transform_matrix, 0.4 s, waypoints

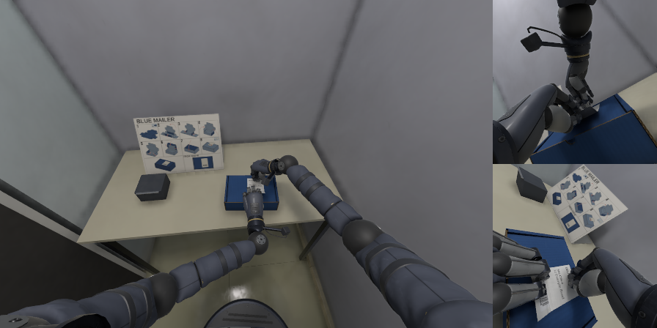R 648 -14 98, 9 10 -99, 63 76 14, 0, tips 15 41 124, 21 51 125, 4 50 125, -12 51 122, -28 53 109. L 567 -15 100, 81 5 -59, -58 -12 -81, 0, tips 16 -42 123, 22 -52 125, 4 -54 126, -12 -54 121, -28 -50 109. Base. Camera 130 4 747, 69 4 -73, 5 -100 0
right matrix: -0.770 0.632 0.087 0.648 0.638 0.763 0.104 -0.014 -0.001 0.135 -0.991 0.098; gripper: 0.000; thumb: 0.015 0.041 0.124; index: 0.021 0.051 0.125; middle: 0.004 0.050 0.125; ring: -0.012 0.051 0.122; little: -0.028 0.053 0.109
left matrix: 0.111 -0.578 0.809 0.567 -0.992 -0.120 0.051 -0.015 0.067 -0.807 -0.586 0.100; gripper: 0.000; thumb: 0.016 -0.042 0.123; index: 0.022 -0.052 0.125; middle: 0.004 -0.054 0.126; ring: -0.012 -0.054 0.121; little: -0.028 -0.050 0.109
base: 0.000 0.000 0.000

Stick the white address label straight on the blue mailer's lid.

right matrix: -0.768 0.634 0.088 0.647 0.640 0.761 0.105 -0.014 0.000 0.137 -0.991 0.083; thumb: 0.016 0.046 0.122; index: 0.021 0.047 0.124; middle: 0.004 0.049 0.124
left matrix: 0.111 -0.578 0.808 0.567 -0.992 -0.120 0.051 -0.016 0.067 -0.807 -0.586 0.100; thumb: 0.016 -0.052 0.120; index: 0.021 -0.044 0.122; middle: 0.004 -0.051 0.124
